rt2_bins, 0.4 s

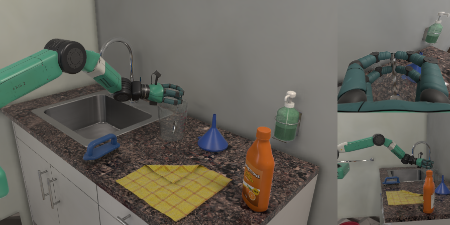R 889 26 185, 88 -45 -18, -45 -89 0, 7, tips 18 -13 131, 18 10 130, -18 11 130, -18 -11 131. Camera 8 -855 636, 62 68 -39, 74 -67 1

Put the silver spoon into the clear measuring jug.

0 128 128 128 128 128 128 210 128 116 137 128 143 139 128 142 138 128 115 138
